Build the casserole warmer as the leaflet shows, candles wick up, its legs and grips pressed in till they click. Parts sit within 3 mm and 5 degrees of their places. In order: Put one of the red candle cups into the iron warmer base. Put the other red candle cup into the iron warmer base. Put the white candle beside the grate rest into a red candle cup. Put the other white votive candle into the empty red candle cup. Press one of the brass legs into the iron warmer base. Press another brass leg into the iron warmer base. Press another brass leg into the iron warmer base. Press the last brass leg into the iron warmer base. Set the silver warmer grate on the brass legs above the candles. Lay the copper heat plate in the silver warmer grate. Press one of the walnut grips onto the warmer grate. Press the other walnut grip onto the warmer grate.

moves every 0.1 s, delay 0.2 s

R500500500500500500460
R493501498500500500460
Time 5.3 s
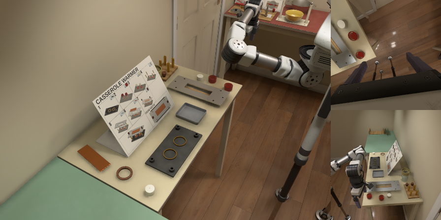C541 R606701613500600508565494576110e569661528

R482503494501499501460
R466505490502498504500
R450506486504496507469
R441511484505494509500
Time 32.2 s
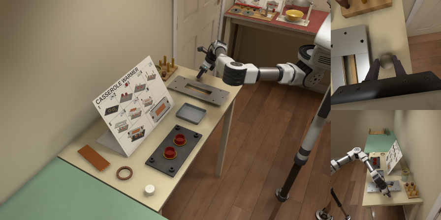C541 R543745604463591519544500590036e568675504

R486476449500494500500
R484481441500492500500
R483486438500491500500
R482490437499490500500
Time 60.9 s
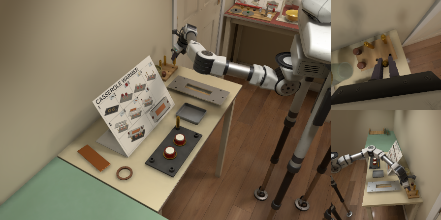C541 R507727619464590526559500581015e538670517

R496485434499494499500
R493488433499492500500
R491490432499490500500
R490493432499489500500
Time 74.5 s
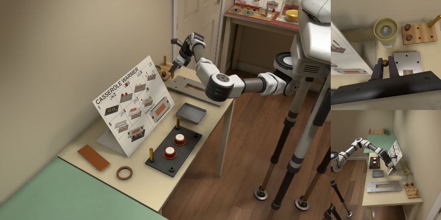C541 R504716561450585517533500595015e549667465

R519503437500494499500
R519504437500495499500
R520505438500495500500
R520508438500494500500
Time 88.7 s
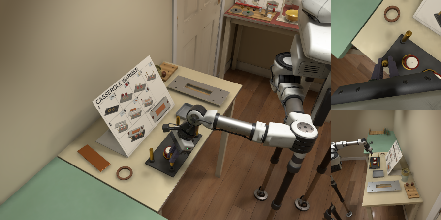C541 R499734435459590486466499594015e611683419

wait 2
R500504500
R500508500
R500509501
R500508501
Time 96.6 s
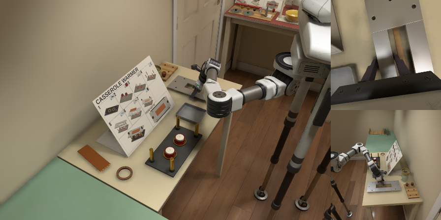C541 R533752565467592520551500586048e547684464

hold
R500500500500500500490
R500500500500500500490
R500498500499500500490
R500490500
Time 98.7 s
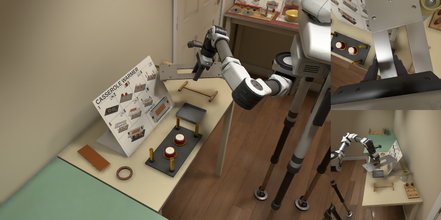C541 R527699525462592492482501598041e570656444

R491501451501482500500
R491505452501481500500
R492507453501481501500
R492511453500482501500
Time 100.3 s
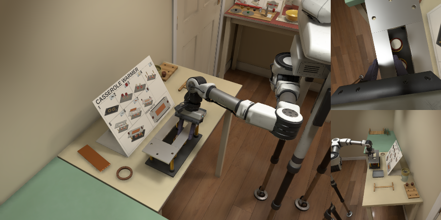C541 R514728460481592467414500551041e596672424

hold
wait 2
R500498501501500502500
R501497501
R501497501
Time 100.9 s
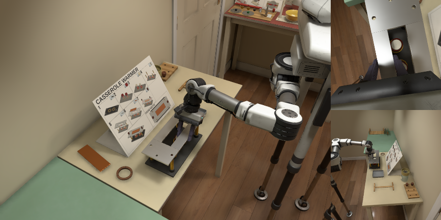C541 R514728460481592467414500551041e596672424

hold
hold
R499503500500500501500
R499508500
R500508501
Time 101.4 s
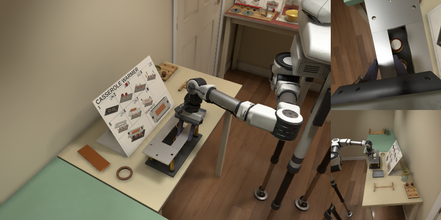C541 R514728460480592467414500551041e596673424

R500505501500500501500
R500503501
R500503501
R501501501
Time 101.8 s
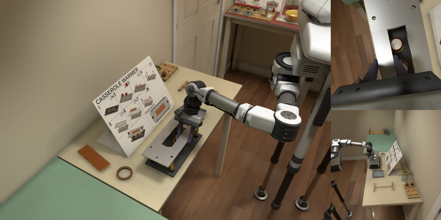C541 R514732460480592467414500551041e596674424

hold
hold
hold
R501500500500500500537
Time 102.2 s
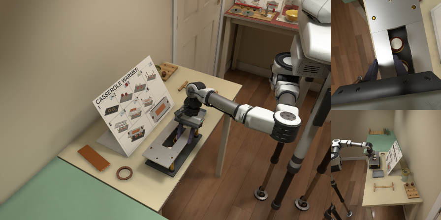C541 R514733461481592467414500550041e596675424

hold
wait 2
R500499500500500500500
hold
hold
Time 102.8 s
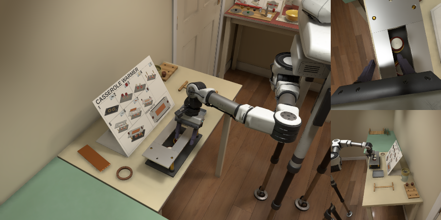C541 R514733461480592467414500550077e596675424

hold
R500494500
R501482501
R499474506501506499500
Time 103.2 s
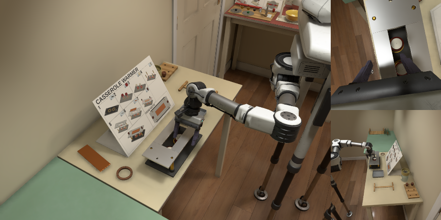C541 R514731461480592467414500550078e596674424

R496474516503517498500
R493480524504524497500
R492486527505527496500
R492491527504528495500
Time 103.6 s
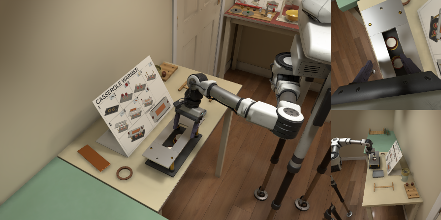C541 R513722466476594475426500567078e596671424

R493493527504528495500
R494495528503528494500
R494496528502528494500
R494497527502528494500
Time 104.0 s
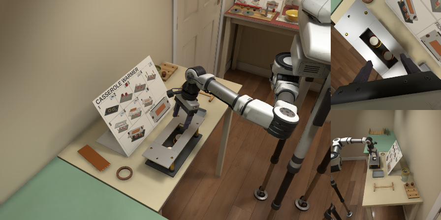C541 R509718480477597492465500594078e591672426

R494497527501528494500
R494498527500528494500e477506511
R494499527500528494500
R495500526499528493500
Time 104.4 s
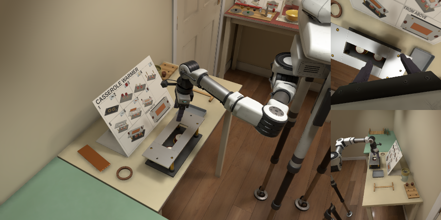C541 R506717491485599501506500600078e582674430

R495500526498528494500
R494501525498528494500
R494502525498528494500
R494504526497524495500
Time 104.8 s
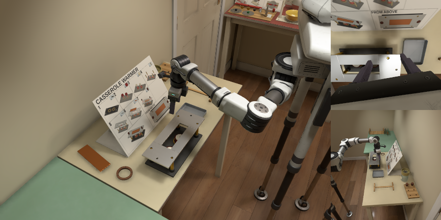C541 R504717501494600503542500591078e571674437

R493506528497519497500
R494506522498512498500
R497505512
R499503503
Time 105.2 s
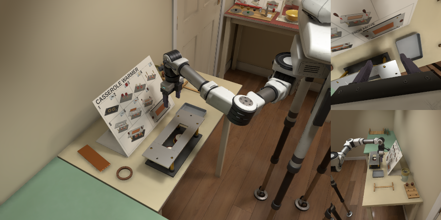C541 R501720512501600500566499575078e561674446

hold
R500500500
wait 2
B500501500
B501504500
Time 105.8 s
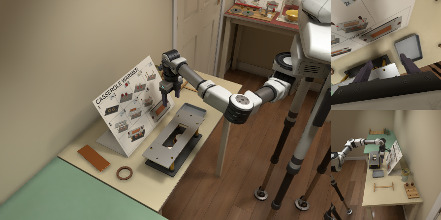C541 R501720513501600500566499575078e561674447

B503508500
B504512500
B506516500
B507521500
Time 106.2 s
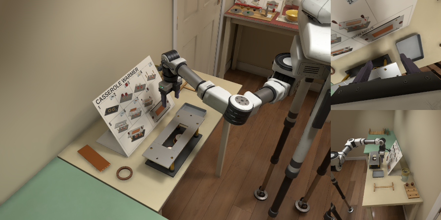C541 R499720510501600500566500575078e559674444

B508525500
B509528500
B511531499
B512534499
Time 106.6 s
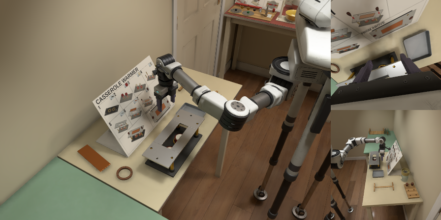C541 R493720499501600500566500575078e553674435

B512536500
B513538500
B514541500
B514543499
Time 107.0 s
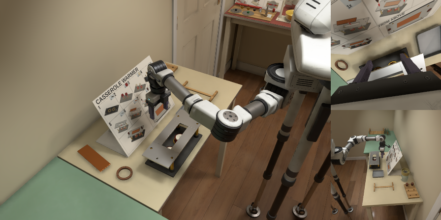C541 R484720486501600500566500575078e544674422

B514544500
B515544500
B515544500
B515544499
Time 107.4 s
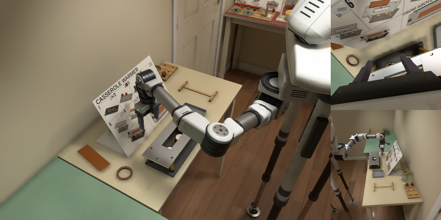C541 R474720471501600500566499575078e534674405

B515544499
B515543500
B514542500
B513540500
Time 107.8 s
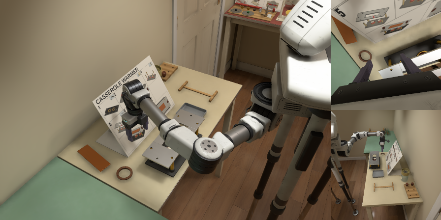C541 R463720455501600500567499575078e523674389

B513538499
B512536499
B511533500
B510530500
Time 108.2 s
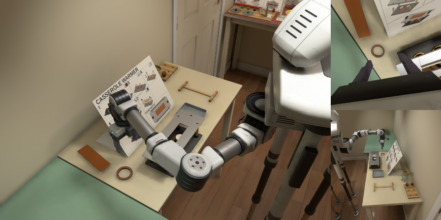C541 R453721439501600500567499575078e513674374

B509526500
B508522500
B506519500
B505515500
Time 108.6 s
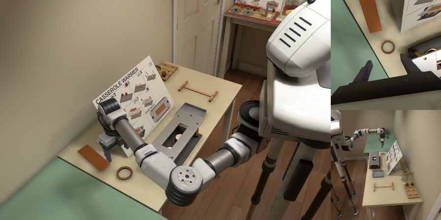C541 R447721430501600500567499575078e506674364

B504511500
B502506500
hold
hold
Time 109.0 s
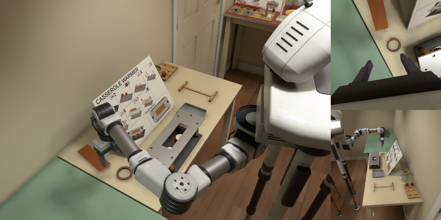C541 R444721426501600500567499575078e503674360

hold
hold
hold
hold
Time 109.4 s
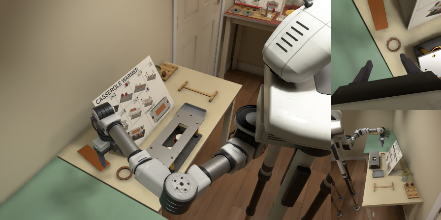C541 R444720426501600500567499575078e503674360

R499500501
R491501508
R482502518
R469503530
R460504539
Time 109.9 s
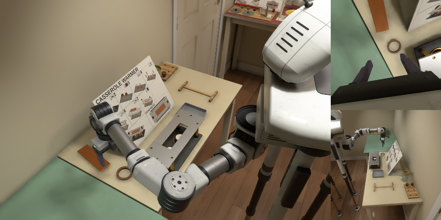C541 R440721429501600500567499575078e500674364

R456510543
R457519542500500501500
R463534536
R471546527
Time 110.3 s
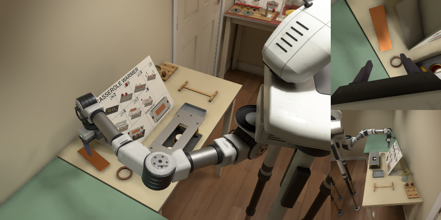C541 R423726446502600500567499575078e487676385

R482546515
R492539507
R498524502
R500511501
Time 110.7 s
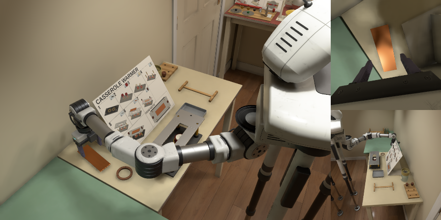C541 R414745454501600500567499575078e482685395

hold
R500501499
hold
hold
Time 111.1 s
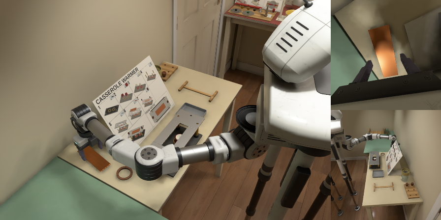C541 R414747454501600500567500575078e482686395

R500506500
R500511500
R500513500
R500511500
